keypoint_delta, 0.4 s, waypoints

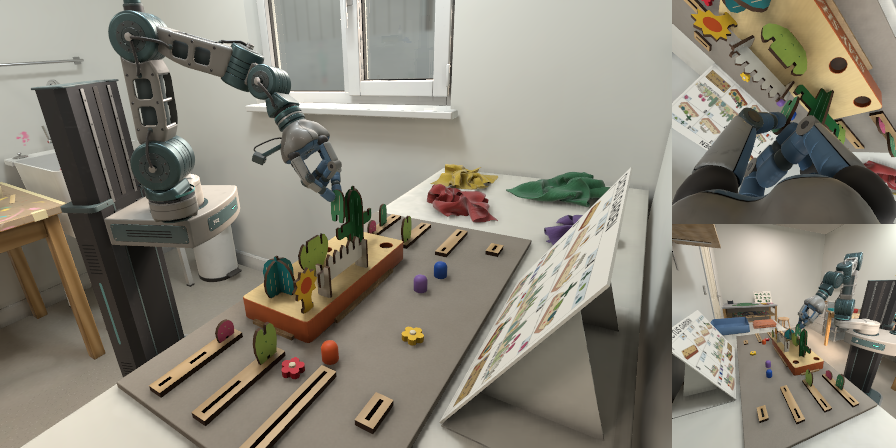R -26 274 817, 44 82 -37, 58 5 81, 1, tips 0 -9 158, -23 0 96, 0 11 158, 16 0 126. Base. Camera 477, -2 39 92, 100 6 0

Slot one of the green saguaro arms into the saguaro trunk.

R502509501504500506498500499t500506497i499500503m500492496r503500496 B500500500
